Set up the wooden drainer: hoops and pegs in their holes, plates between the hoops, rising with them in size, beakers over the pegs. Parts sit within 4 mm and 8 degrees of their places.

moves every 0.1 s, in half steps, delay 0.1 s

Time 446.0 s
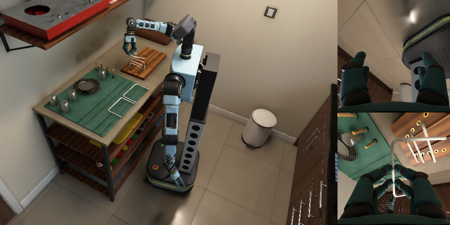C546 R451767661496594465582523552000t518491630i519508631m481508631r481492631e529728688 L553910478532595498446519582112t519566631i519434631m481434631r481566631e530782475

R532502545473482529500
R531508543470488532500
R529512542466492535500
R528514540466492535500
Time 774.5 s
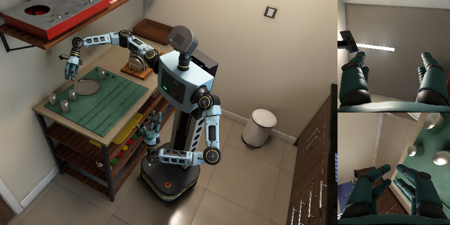C546 R370760563488573433496567574011t518486631i519513631m481514631r481487631e448720627 L497725454484404523447489416112t519566631i519434631m481434631r481566631e581764436

R524546537547486501500
R526548538546486500500
R526548538546486500500
R524548537546486500500
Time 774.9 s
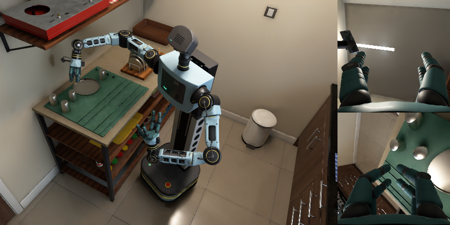C546 R374770570493590456488543590011t518486631i519513631m481514631r481487631e448720627 L497725454484404523447489416112t519566631i519434631m481434631r481566631e581764436

R524548537547486501500
R524548537547486501500
R524548537547486501500
R524548537547486501500
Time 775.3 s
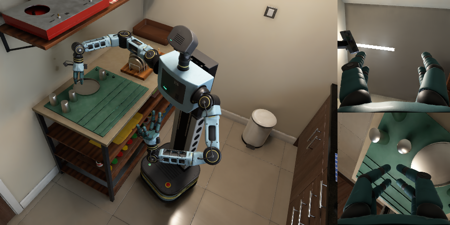C546 R377777576495597478482521596011t518486631i519513631m481514631r481487631e447721626 L497725454484404523447489416112t519566631i519434631m481434631r481566631e581764436

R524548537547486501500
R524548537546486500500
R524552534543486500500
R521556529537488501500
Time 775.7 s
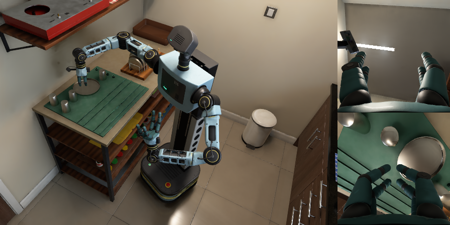C546 R381786583496600503474496596011t518486631i519513631m481514631r481487631e446723625 L497725454484404523447489416112t519566631i519434631m481434631r481566631e581764436

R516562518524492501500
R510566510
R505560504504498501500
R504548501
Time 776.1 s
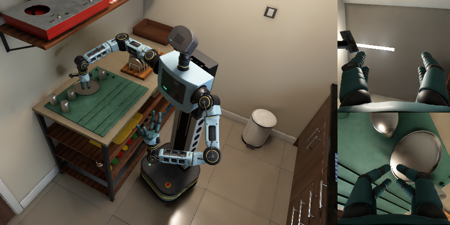C546 R382798585496599514471485594011t518486631i519513631m481514631r481487631e445725623 L497725454484404523447489416112t519566631i519434631m481434631r481566631e581764436

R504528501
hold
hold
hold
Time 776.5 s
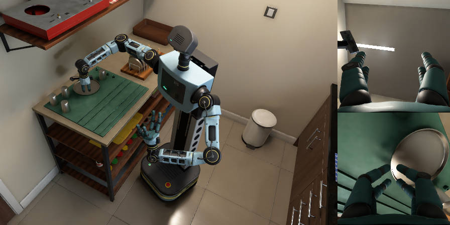C546 R383801586495599514470485594011t518486631i519513631m481514631r481487631e444726623 L497725454484404523447489416112t519566631i519434631m481434631r481566631e581764436

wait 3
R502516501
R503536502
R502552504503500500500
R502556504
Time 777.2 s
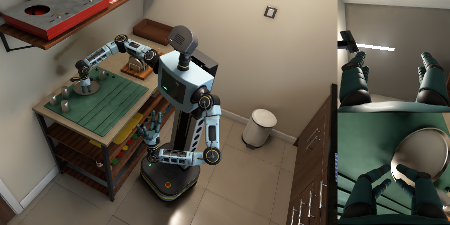C546 R383805586496599514470485594011t518486631i519513631m481514631r481487631e444727622 L497725454484404523447489416112t519566631i519434631m481434631r481566631e581764436

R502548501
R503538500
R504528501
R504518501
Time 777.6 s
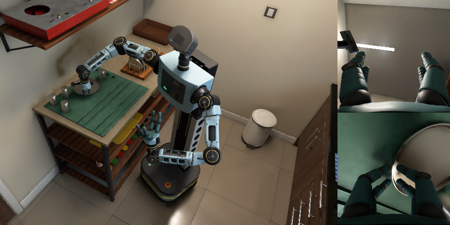C546 R383813586496599515470484594011t518486631i519513631m481514631r481487631e443730620 L497725454484404523447489416112t519566631i519434631m481434631r481566631e581764436

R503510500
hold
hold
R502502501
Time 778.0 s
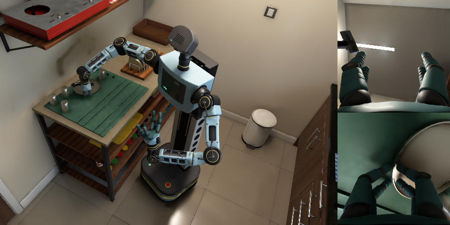C546 R383814586496599515470484594010t518487631i519513631m481514631r481487631e442731620 L497725454484404523447489416112t519566631i519434631m481434631r481566631e581764436

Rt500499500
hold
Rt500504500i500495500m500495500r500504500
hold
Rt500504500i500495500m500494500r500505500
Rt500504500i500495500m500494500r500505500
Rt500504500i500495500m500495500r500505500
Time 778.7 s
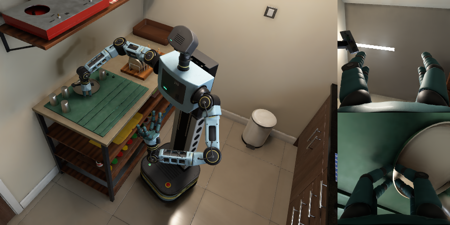C546 R383814586496599515470484594001t518491631i519508631m481509632r481491631e442731620 L497725454484404523447489416112t519566631i519434631m481434631r481566631e581764436

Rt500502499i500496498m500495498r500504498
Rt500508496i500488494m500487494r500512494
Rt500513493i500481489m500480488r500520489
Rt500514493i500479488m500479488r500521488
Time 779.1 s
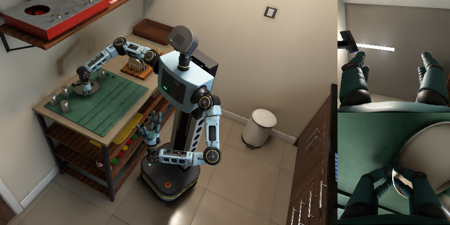C546 R383814586496599515470484594000t519493630i519506630m481506631r481493631e442731620 L497725454484404523447489416112t519566631i519434631m481434631r481566631e581764436

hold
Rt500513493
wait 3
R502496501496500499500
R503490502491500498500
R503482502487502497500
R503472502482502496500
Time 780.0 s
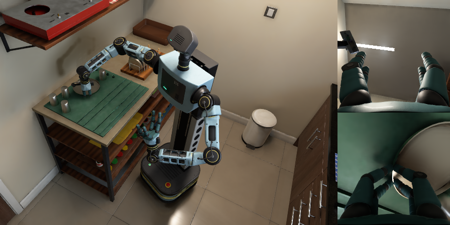C546 R383813586497599512470488595000t519493630i519506630m481506631r481493631e443730621 L497725454484404523447489416112t519566631i519434631m481434631r481566631e581764436

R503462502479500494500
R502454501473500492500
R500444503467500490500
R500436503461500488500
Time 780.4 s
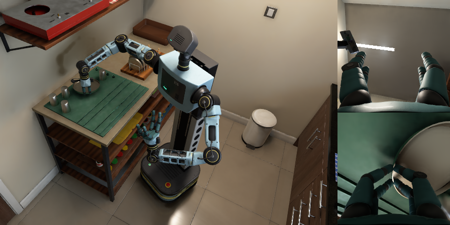C546 R383805586501600495471505595000t519493630i519506630m481506631r481493631e445726624 L497725454484404523447489416112t519566631i519434631m481434631r481566631e581764436

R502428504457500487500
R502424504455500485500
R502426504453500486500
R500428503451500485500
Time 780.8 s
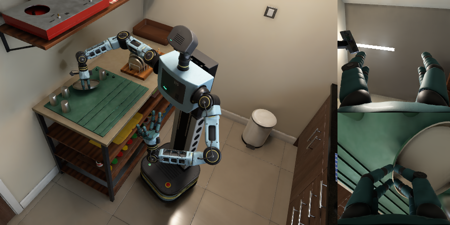C546 R383793587509595470472531591000t519493630i519506630m481506631r481493631e448722627 L497725454484404523447489416112t519566631i519434631m481434631r481566631e581764436

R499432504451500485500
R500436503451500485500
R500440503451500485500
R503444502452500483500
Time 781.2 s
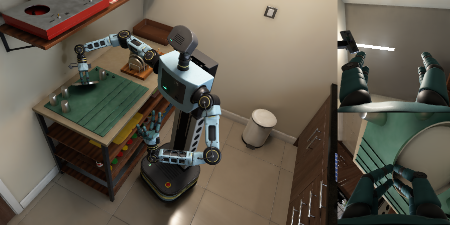C546 R382783587517582445476558578000t519493630i519506630m481506631r481493631e448721627 L497725454484404523447489416112t519566631i519434631m481434631r481566631e581764436

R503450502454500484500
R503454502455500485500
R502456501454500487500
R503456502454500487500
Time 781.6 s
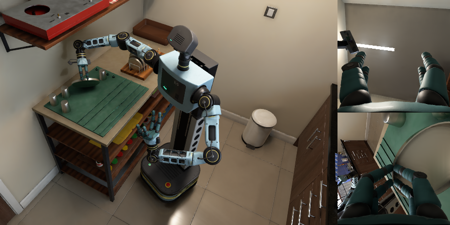C546 R382776587522566428481576563000t519493630i519506630m481506631r481493630e446724625 L497725454484404523447489416112t519566631i519434631m481434631r481566631e581764436

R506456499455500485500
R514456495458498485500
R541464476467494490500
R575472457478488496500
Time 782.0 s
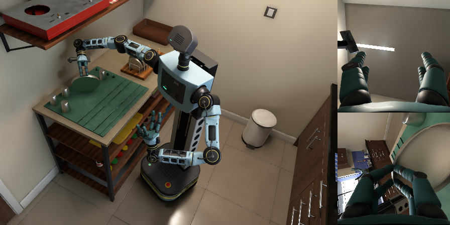C546 R385768584528543414486590541000t519493630i519506631m481506631r481493630e444727622 L497725454484404523447489416112t519566631i519434631m481434631r481566631e581764436

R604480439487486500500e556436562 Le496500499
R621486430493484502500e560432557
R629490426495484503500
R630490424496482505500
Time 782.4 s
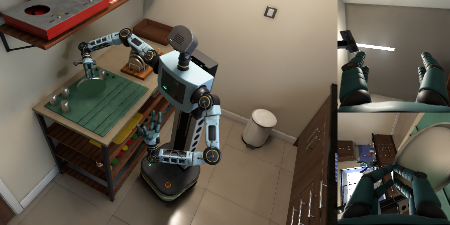C546 R401766574534540415482592536000t519493630i519506631m481506631r481493630e454716632 L497725454484404523447489416112t519566631i519434631m481434631r481566631e581764436

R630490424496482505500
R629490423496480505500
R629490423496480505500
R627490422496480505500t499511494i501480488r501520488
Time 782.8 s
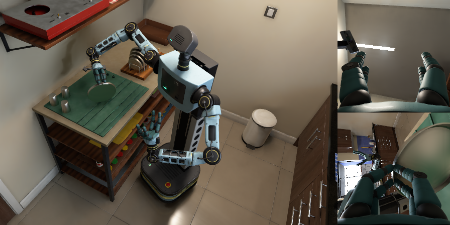C546 R422765561541539418476592532000t519493630i519506631m481506631r481493630e461709636 L497725454484404523447489416112t519566631i519434631m481434631r481566631e581764436

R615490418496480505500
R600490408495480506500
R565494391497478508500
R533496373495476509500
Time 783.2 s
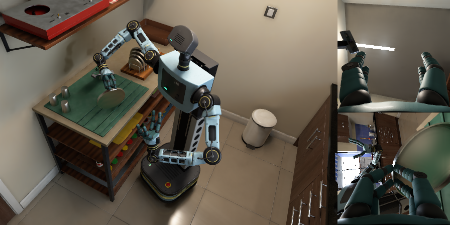C546 R439764544551539423469592526000t518493630i519506630m481506631r481493630e461709636 L498725454484404523447489416112t519566631i519434631m481434631r481566631e581764436

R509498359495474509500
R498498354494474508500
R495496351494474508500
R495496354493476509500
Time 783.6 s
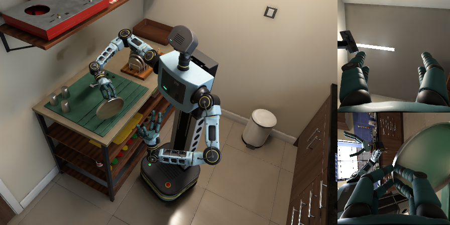C546 R438764523560539430463591519000t518493630i519506630m481506631r481493630e446724624 L497725454484404523447489416112t519566631i519434631m481434631r481566631e581764436

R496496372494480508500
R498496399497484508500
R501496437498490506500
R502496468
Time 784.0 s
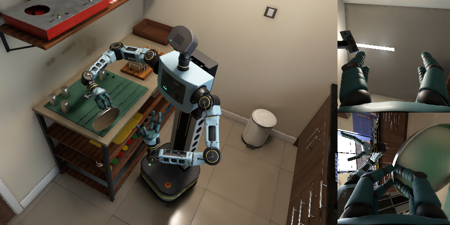C546 R437764506566539436459590512000t518493630i519506630m481506631r481493630e436736609 L497726453484404523447489416112t519566631i519434631m481434631r481566631e581764436

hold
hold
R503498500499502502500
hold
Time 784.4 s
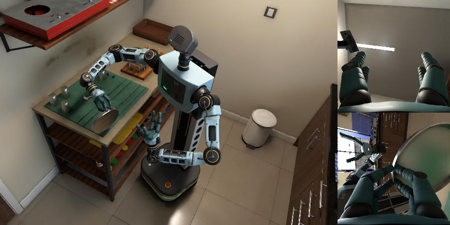C546 R437764504566539436458590512000t518493630i519506630m481506631r481493630e436737607 L497725454484404523447489416112t519566631i519434631m481434631r481566631e581764436

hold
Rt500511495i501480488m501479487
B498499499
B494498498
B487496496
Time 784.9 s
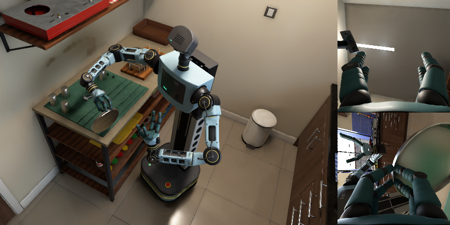C546 R437764504565539435458590512000t519493630i519506630m481506631r481493630e437736609 L497726454484404523447489416112t519566631i519434631m481434631r481566631e582764437

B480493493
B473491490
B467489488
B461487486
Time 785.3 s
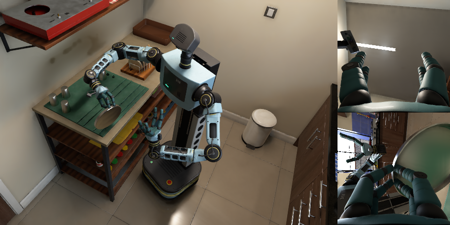C546 R441764516564539434458590513000t519493630i519506630m481506631r481493630e445736622 L501726464485404523445489417112t519566631i519434631m481434631r481566631e585764446

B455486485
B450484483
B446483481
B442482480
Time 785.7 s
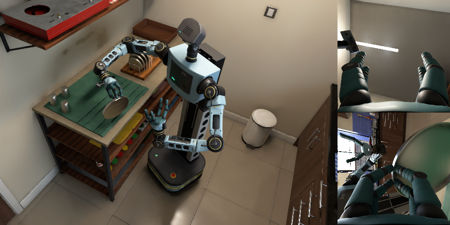C546 R451764539561539431459590515000t519493630i519506630m481506631r481493630e461736647 L508726485486404524441489420112t519566631i519434631m481434631r481566631e591764463

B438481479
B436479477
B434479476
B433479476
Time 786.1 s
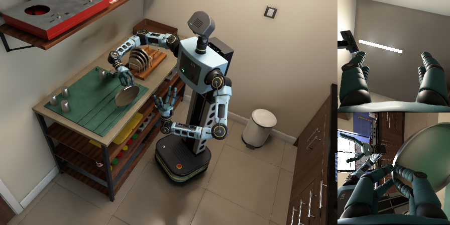C546 R466764571556539427460590518000t519493630i519506630m481506631r481493630e483736677 L519725512488404525436489424112t519566631i519434631m481434631r481566631e601764485

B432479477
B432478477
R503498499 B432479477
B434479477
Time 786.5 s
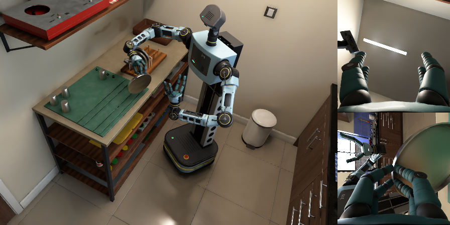C546 R487764607550539423461590521000t519493630i519506630m481506631r481493630e509736708 L535725544489404526430489429112t519566631i519434631m481434631r481566631e613764508

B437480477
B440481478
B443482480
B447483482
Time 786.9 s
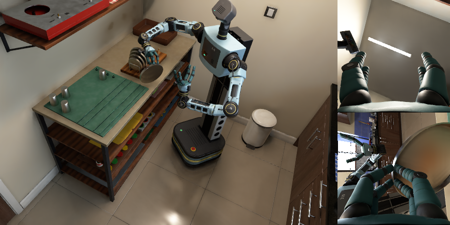C546 R506764635544539419463590523000t519493630i519506630m481506631r481493630e535737734 L550725569491404526425489434112t519566631i519434631m481434631r481566631e625764528

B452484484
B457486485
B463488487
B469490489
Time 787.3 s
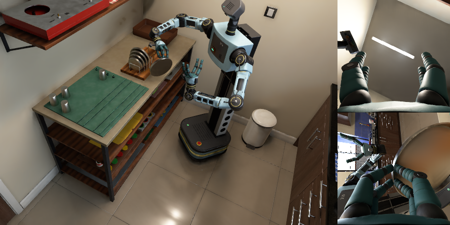C546 R520764653541539418464590525000t519493630i519506630m481506631r481493630e554737752 L561725585492404527423489437112t519566631i519434631m481434631r481566631e635764542

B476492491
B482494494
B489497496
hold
